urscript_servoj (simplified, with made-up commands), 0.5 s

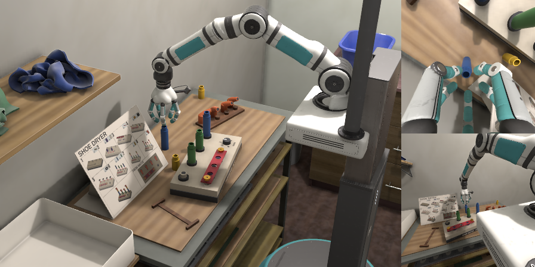R joints -13 53 72 0 55 -65, 705 145 160, 0 0 -100, 22 97 0, 47, tips 0 -31 147, 30 -10 147, 18 26 147, -19 26 146, -30 -10 146. Torso joints 788. Base. Camera -364 1903 1370, 39 -75 -53, -89 -46 0
servoj([-0.2193, 0.9292, 1.2554, 0.0041, 0.9587, -1.1297])
rq_move(179)
set_thumb([0.000, -0.031, 0.147])
set_index([0.030, -0.010, 0.147])
set_middle([0.018, 0.026, 0.147])
set_ring([-0.019, 0.026, 0.146])
set_little([-0.030, -0.010, 0.146])
set_torso([0.788])
set_base([0.000, 0.000, 0.0000])

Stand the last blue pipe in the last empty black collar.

servoj([-0.2166, 0.9698, 1.2270, 0.0025, 0.9389, -1.1318])
rq_move(178)
set_index([0.029, -0.010, 0.147])
set_middle([0.019, 0.026, 0.147])
set_ring([-0.018, 0.026, 0.146])
set_little([-0.031, -0.010, 0.146])
